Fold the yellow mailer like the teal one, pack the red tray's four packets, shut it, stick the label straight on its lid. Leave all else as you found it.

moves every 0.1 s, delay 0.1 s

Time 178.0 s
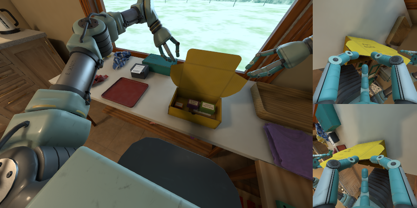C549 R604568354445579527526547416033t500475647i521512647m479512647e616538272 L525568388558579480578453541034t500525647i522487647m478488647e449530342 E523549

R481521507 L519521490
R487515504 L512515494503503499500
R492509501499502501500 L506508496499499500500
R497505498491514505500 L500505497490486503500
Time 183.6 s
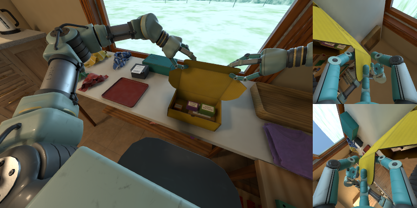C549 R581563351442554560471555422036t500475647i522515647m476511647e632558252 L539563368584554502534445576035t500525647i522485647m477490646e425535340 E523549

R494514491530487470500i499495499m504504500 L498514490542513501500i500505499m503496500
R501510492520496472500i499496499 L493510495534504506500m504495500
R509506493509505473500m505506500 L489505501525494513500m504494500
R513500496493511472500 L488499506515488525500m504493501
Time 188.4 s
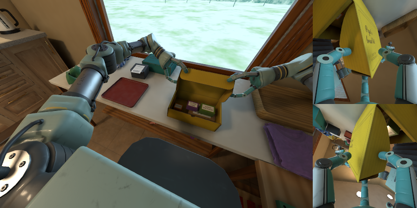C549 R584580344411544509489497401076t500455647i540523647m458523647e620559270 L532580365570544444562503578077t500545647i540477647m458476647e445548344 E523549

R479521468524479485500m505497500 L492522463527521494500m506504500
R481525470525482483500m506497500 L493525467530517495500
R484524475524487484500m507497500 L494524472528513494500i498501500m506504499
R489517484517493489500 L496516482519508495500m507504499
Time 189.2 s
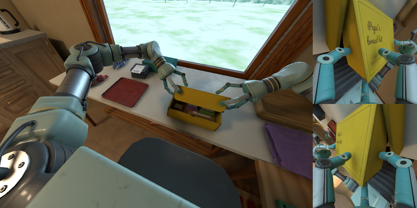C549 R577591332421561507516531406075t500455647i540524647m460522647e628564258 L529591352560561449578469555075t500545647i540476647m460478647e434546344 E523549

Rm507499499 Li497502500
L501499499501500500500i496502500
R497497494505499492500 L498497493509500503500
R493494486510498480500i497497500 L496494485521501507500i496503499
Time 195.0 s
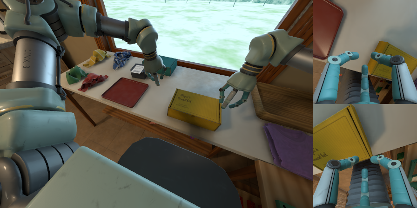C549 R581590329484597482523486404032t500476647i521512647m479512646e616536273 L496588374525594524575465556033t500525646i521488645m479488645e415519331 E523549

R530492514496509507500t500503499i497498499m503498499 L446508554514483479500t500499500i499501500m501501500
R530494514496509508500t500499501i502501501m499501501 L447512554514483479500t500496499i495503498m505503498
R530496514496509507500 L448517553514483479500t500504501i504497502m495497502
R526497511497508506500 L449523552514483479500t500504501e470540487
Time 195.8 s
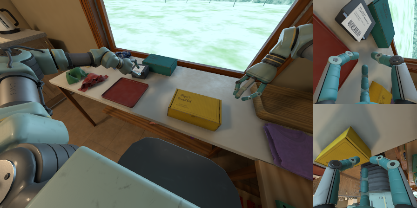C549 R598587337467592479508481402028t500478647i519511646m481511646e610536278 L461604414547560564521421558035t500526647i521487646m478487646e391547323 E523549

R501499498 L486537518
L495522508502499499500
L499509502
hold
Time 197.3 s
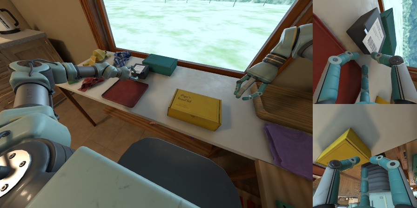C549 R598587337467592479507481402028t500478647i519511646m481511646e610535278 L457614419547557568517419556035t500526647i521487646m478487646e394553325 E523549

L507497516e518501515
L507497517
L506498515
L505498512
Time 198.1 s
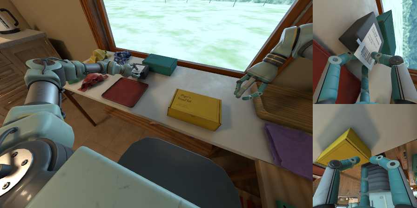C549 R598586337467592480507481402028t500478647i519511646m481511646e610535278 L460613428547557567517419556035t500526647i521487646m478487646e401554330 E523549

hold
L501497497t500495500i498502501m503502501
L501496497i497502501
L501495497t500494500i496502500m504502500
L501495497t500494500i495503500m505503500
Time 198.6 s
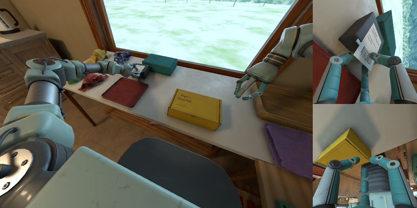C549 R598586337467592480507481402028t500478647i519511646m481511646e610535278 L460613428547557567517419556028t500521647i519489647m480489647e400553330 E523549

L501495497t500494500i495503500m505503500
L501494498t500494500i495503500m505503500
L501494498t500494500i495503500m505503500
L501494498t500494500i495503500m505503500
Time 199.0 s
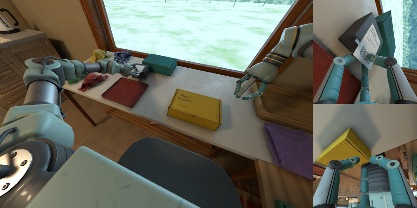C549 R598587337467592479507481402028t500478647i519511646m481511646e610535278 L460612428547557567517419556015t500514647i514492647m486492647e400553330 E523549

L501495498t500494500i495503500m505503500
L501495499t500494500i495503500m505503500
L501495499t500500499i495503499m501501499
L501495499i495503499
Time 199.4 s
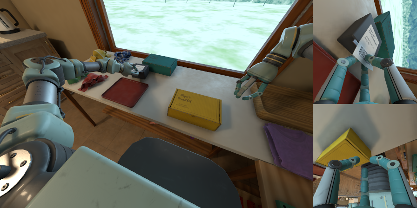C549 R598587337467592480507481402028t500478647i519511646m481511646e610535278 L460610428547557568517419556005t500510647i508495647m489493647e400553330 E523549

Lt500495498i496503498m506504497
Lt500488496i492505495m512507494
Lt500484493i486509490m517510490
L501498498t500485492i485510489m515510490
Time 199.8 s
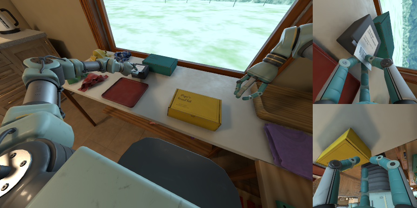C549 R598587337467592479507481402028t500478647i519511646m481511646e610535278 L460610429547557568517419556000t500507647i506496646m494495646e400552330 E523549

hold
Li486509490m514510490
hold
hold
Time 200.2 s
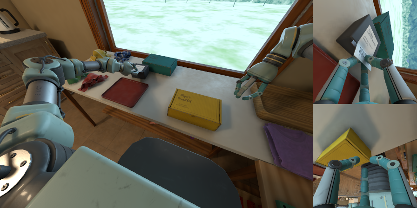C549 R598587337467592479507481402028t500478647i519511646m481511646e610535278 L460610429547556568517419556000t500507647i505496646m494495645e400552330 E523549

hold
L501494497
L501488497
L500480496
R500499497 L500471493
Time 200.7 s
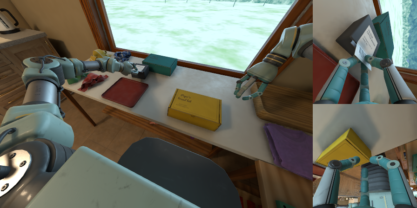C549 R598587337467592479507481402028t500478647i519511646m481511646e610535278 L460608428547557567517419556000t500507647i505496646m494495645e400551329 E523549

L499461491t500488493i489507492m511508492
L501454489t500490494i492506494m509506494
L512450483
L527450475499501500500
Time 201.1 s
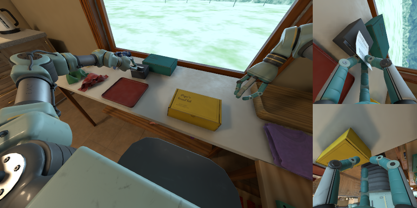C549 R598586337467592480507481402028t500478647i519511646m481511646e610535278 L460596426547557568517419556000t500507647i505496645m494495645e396545326 E523549

L542457465498501501500t500490495e504472499
L552466458496502502500e511472503
L559475453494502502500e517474507
L561481451493503503500e522477510
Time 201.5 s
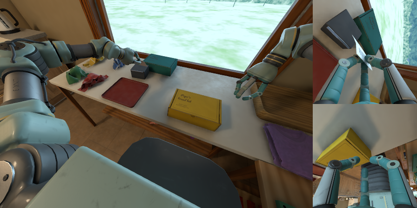C549 R598587337467592479507481402028t500478647i519511646m481511646e610536278 L474582414547559565518421558000t500507647i506496645m494495645e398536326 E523549

L562486450492503503500e528478513
L562488450493503503500i491506494e533477514
L563490449493503503500e538477515
L562492449493503503500e543477515
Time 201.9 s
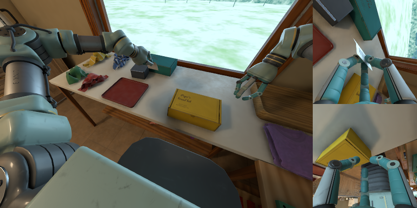C549 R598587337467592479507481402028t500478647i519511646m481511646e610535278 L498578395547567557523428565000t500507647i506496645m494495645e407528330 E523549

L562494449492503502500e548478515
L562496449492503502500
L563497450492503502500
L563498450493503503500
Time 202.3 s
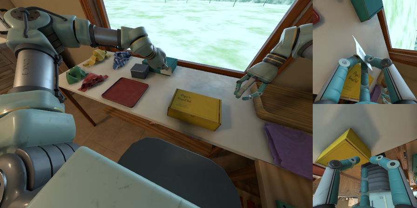C549 R598587337467592479507481402028t500478647i519511646m481511646e609535279 L519577378547573549528435571000t500507647i506496645m494495645e424520335 E523549

L562500450494502502500e563485508
L562501449495502502500e565486505
L562503449e567489502
L562504449e569493499
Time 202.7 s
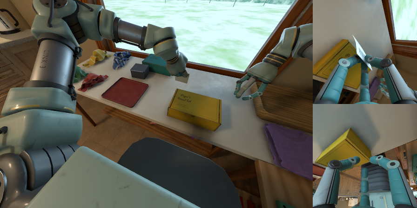C549 R598587337467592479507481402028t500478647i519511646m481511646e609535278 L538577363546577544531440574000t500507647i506496645m494495645e445514336 E523549

L561508449e571497496
L559510451e570501492
L548513459
L535515470
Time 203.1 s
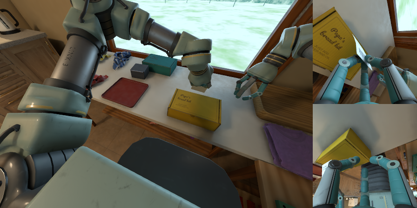C549 R598587337467592480507481402028t500478647i519511646m481511646e609535279 L561581344546578543531440574000t500507647i506496645m494495645e469513334 E523549

L519511483
hold
hold
hold
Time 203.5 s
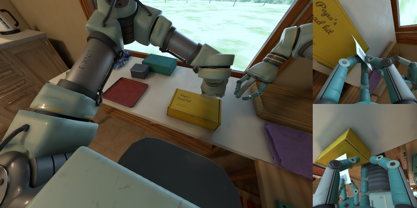C549 R598587337467592480507481402028t500478647i519511646m481511646e609535279 L566584340546578543531440574000t500507647i506496645m494495645e475515333 E523549

hold
hold
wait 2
L497499500
L496499500
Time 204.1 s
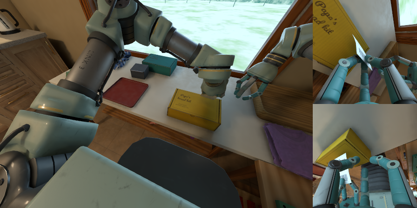C549 R598587337467592480507481402028t500478647i519511646m481511646e609535279 L566584340546578543531440574000t500507647i506496645m494495645e475515333 E523549

hold
L498499500
hold
hold
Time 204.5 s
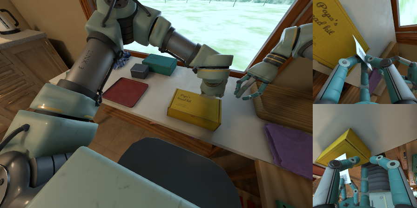C549 R598587337467592480507481402028t500478647i519511646m481511646e609535279 L566584341546577543531440574000t500507647i506496645m494495645e474515333 E523549

L498509498
L498519496
L495526491
L494527487
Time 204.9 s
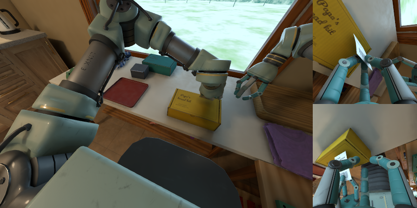C549 R598587337467592480507481402028t500478647i519511646m481511646e609535279 L565589340546578543531440574000t500507647i505496645m494495645e476518335 E523549

L492528483t500489494i490507493
L492528483t500487493i488509492m511510492e509515503
L493524485
L494520488t500491495i490507494m508507495
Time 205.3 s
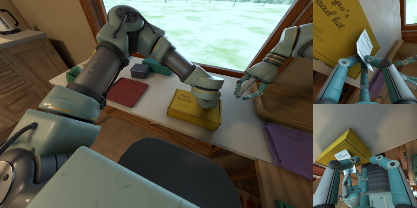C549 R598587337467592480507481402028t500478647i519511646m481511646e609535279 L563599334546577543531440574000t500507646i506496645m495495645e478523335 E523549

L495514492
L497510494
hold
L499501498
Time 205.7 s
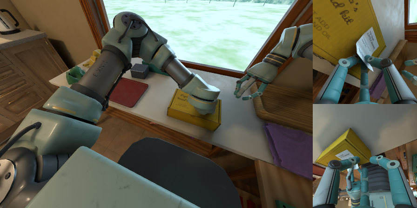C549 R598587337467592480507481402028t500478647i519511646m481511646e609535278 L562604332546578543531440574000t500507647i506496646m494495645e480526336 E523549

hold
hold
hold
hold
hold
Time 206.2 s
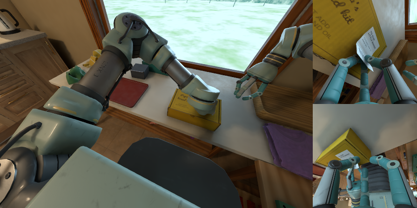C549 R598587337467592480507481402028t500478647i519511646m481511646e609535278 L562604332546578543531440574000t500507647i506496646m495495645e480526336 E523549

hold
L502499497500495500500
L505499496500491500500
Lt500490494m509507494
Lt500490495
L500498499
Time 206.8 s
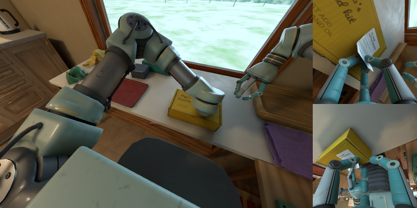C549 R598587337467592480507481402028t500478647i519511646m481511646e609535279 L563604331543578546526440576000t500507646i506496646m495495645e484526334 E523549

L499498500500499499500
hold
hold
hold
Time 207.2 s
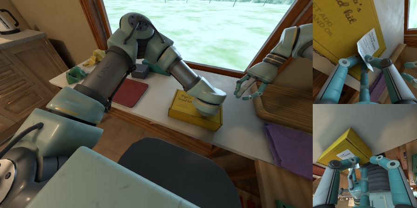C549 R598587337467592480507481402028t500478647i519511646m481511646e609535279 L563604331543577547525440576000t500507647i506496646m495495645e484526334 E523549

hold
hold
L499499500
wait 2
L501499499501495500500
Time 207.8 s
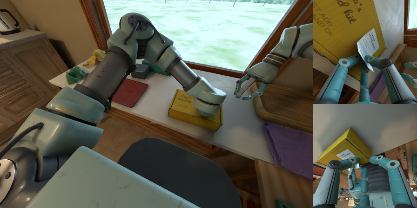C549 R598587337467592480507481402028t500478647i519511646m481511646e609535279 L563604332543577547525440576000t500507647i506496646m495495645e484526334 E523549

L503499498501491500500
L504499498
L502499498500496500500
hold
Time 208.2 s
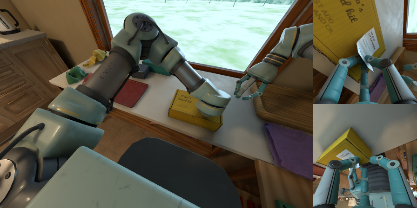C549 R598587337467592480507481402028t500478647i519511646m481511646e609535279 L564604331539577550519440578000t500507647i506496646m495495645e488526333 E523549

hold
hold
hold
R484503504
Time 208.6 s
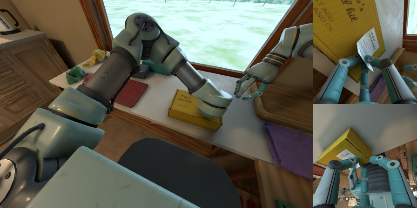C549 R598587337467592480507481402028t500478647i519511646m481511646e609535279 L565604331539577551518440578000t500507647i506496646m495495645e488526332 E523549

R469508511
R452514517500499500500
R445519520
R442526518
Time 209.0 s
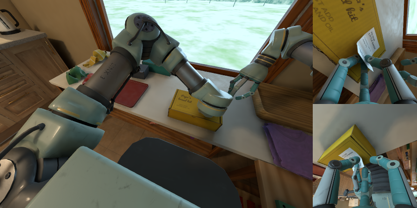C549 R588590342467592479508481402028t500478647i519511646m481511646e604539284 L564604331539577551519440578000t500507647i506496646m495495645e488526333 E523549

R445531515501500501500
R457533507
R472530501
R486523498501500500500
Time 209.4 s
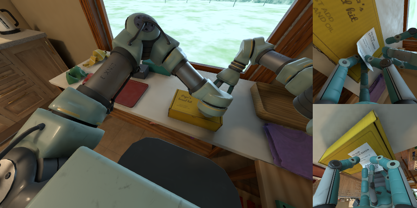C549 R571601346467592480508481402028t500478647i519511646m481511646e599547288 L565604331539577550519440578000t500507647i506496646m495495645e488526332 E523549

R494517498
R498512498
R499509498
R499508498t500498501
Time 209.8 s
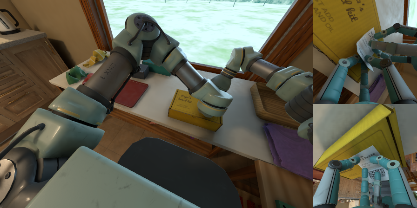C549 R568606347467592481508482402027t500479646i519512646m481511646e599549288 L565604331539577551518440578000t500507647i506496646m495495645e488526333 E523549

hold
Rt500497501i502499501
Rt500496502i503499501
Rt500495502
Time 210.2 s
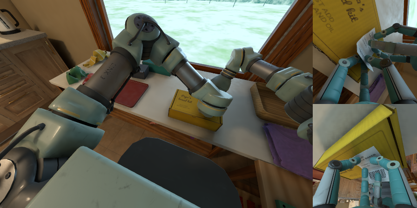C549 R569607347467592481508483402026t500480645i517512646m481511646e599550288 L565604332539577551518440578000t500507647i506496646m495495645e488526333 E523549

Ri504499502
Rt500494503i505499502 Lt500505500
Rt500493503
Ri506499502
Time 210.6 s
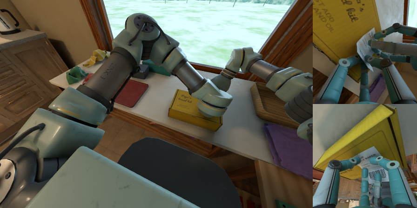C549 R569607347467592481508483402026t500480645i517512646m481511646e600550288 L565604332539577550519440578000t500511647i506499645m494497645e488526333 E523549

Rt500492503 Lt500505499
Ri507499502 Lt500505499m509503495
Rt500492504 Lt500505499
Rt500491504i508499502 Lt500505499
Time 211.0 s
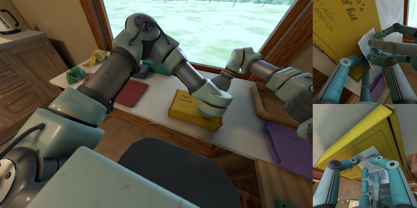C549 R569607347467592481508483402026t500479645i517511646m481511646e600550289 L565604332539577551518440578003t500517646i505501644m494499644e488526333 E523549

Lt500507500i491501495
Rt500490504i508499503
Ri509500503 Lt500504501
hold
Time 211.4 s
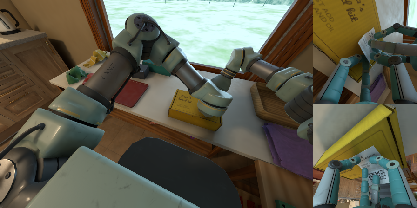C549 R569607347466592481508483402026t500479646i518511646m481511646e600550289 L565604332539577551518440578007t500524646i505501644m494500644e488526333 E523549

Rt500489504
Ri510501503
Rt500489504
Rt500488504
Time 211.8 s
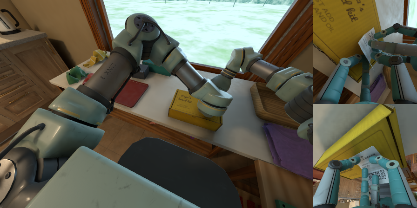C549 R569606347466592481508483402027t500479646i518510646m481511646e600550289 L565604332539577551518440578008t500525647i505501644m494500644e488526333 E523549

Ri510501503 L499500497
Ri511502503 L497501495
Rt500488504 L496502491
Rt500487504 L494502488
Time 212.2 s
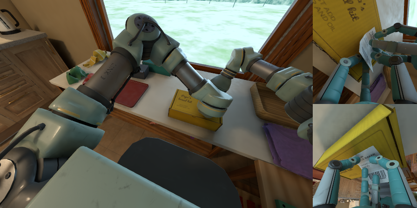C549 R569606347466592481508483402027t500479646i518510646m481511646e600550289 L564604330539577551518440578008t500525647i505501644m494500644e489526333 E523549

L493501484
Ri512502503 L492499482e506495495
Rt500486504i512503503 L491496479
L490493478
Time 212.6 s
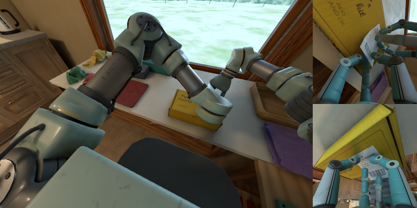C549 R569606347467592481508483402027t500478646i519510646m481511646e600550289 L561604324539577551518440578008t500525647i505501644m494500644e491524332 E523549

L493493483
L496496491
Ri512504503
Rt500487503
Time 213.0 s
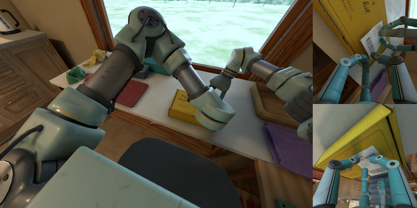C549 R569606347467592481508483402029t500478646i520511646m481511646e600550289 L560603320539577551518440578008t500525647i505501644m494500644e492522330 E523549

hold
Ri512504503
R500506498t500481503i517508503m494503501 L492493500498500501500i516487503m484488503
R500504498t500480503i518509503 L479481500496500503500t500509500i524483503m476484503
R500501499500502498500t500480502i519509502m495503500 L461472505493501505500t500517500i530480502m470481502
R500501501501506494500t500483502i517508502 L444469514490502506500t500524500i529482501m472483501e429479517
